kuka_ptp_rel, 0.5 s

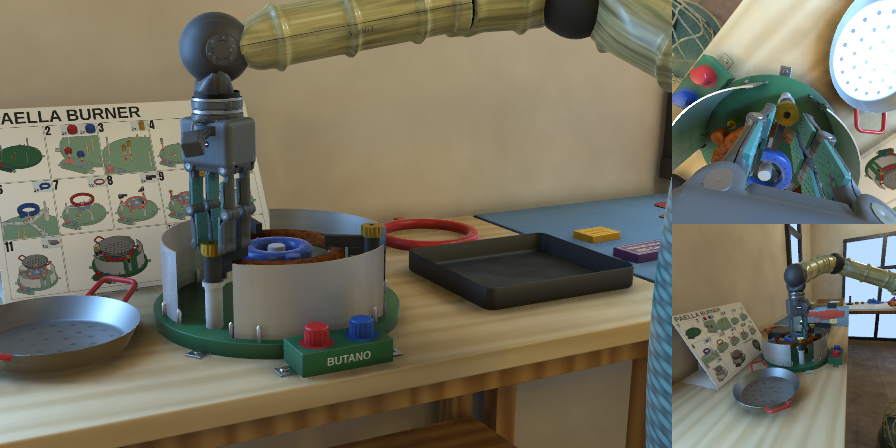R joints 113 4 74 82 115 80 -38, 726 218 118, -1 0 -100, 93 36 0, 32. Torso joints 534. Base. Camera -290 748 406, 80 -55 -24, -57 -82 0

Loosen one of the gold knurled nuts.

PTP_REL {A1 0.36, A2 -2.50, A3 0.67, A4 0.19, A5 0.41, A6 -0.36, A7 2.67}
GRIP(31.1)
